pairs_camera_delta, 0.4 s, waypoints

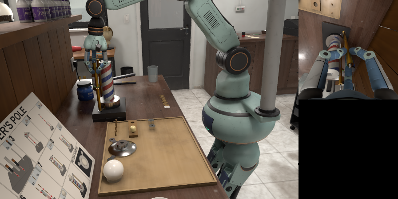R -230 -124 983, -11 91 40, -98 -17 13, 8, tips 0 -12 146, 9 5 146, -11 6 146. Base. Camera 494, -3 -92 -39

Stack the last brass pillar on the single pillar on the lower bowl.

position x=+0 y=+11 z=+5 rotation rx=+0.0 ry=+0.0 rz=+0.1 grip=-8 thumb thumb_x=+0 thumb_y=+3 thumb_z=-2 index index_x=-6 index_y=-2 index_z=-2 middle middle_x=+5 middle_y=-2 middle_z=-3 | base forward=+0 left=+0 turn_left=+0.0
